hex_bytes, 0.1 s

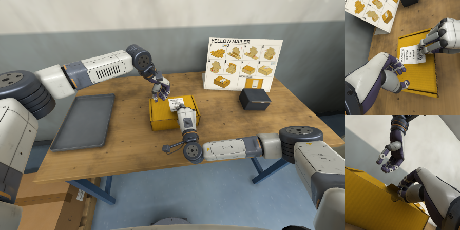R 32 481 451, -14 47 87, -8 -88 46, 0, tips 15 42 124, 24 53 125, 6 53 125, -10 43 56, -22 42 51. L -59 441 491, -16 98 -13, -76 -21 -62, 24, tips 15 -27 124, 21 -66 125, 4 -67 125, -12 -67 122, -27 -69 109. Base. Head -2 49. Camera 579, 0 75 66, 100 0 0

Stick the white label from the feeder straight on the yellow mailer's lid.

800800800800800800FFF80080080080080080080080080080080080080080080084E736826800800800BEB800800800800800800800800800800800800800800800800800800800800
